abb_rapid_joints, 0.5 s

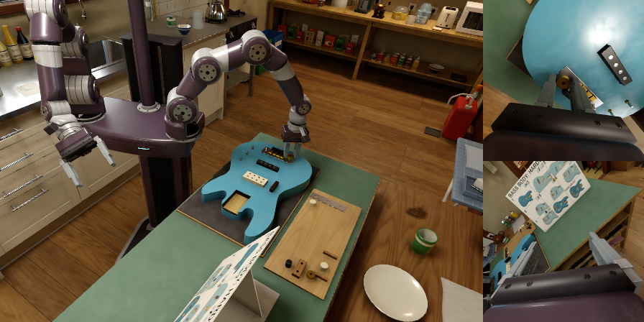R joints -18 -8 39 128 -50 -45 -136, 377 43 1090, 48 72 -49, 64 -68 -37, 94. L joints 110 31 24 89 0 36 86, -81 582 938, 0 -1 -100, 27 -96 1, 31. Torso joints 740. Base. Camera 965 549 1684, -78 -12 -61, -20 98 6
T_ROB_R: MoveAbsJ [-18.2,-7.8,38.9,127.5,-49.6,-45.1,-136.2], vmax, fine, tool0;
T_ROB_R: g_MoveTo 94.0;
T_ROB_L: MoveAbsJ [109.7,30.9,24.5,88.7,-0.3,36.4,86.0], vmax, fine, tool0;
T_ROB_L: g_MoveTo 30.8;
Set_torso [740.1];
Set_base [0.0,0.0,0.0];

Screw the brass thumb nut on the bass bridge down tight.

T_ROB_L: MoveAbsJ [109.6,30.7,24.8,88.5,-0.5,36.5,148.9], vmax, fine, tool0;
Set_base [0.0,0.1,0.0];
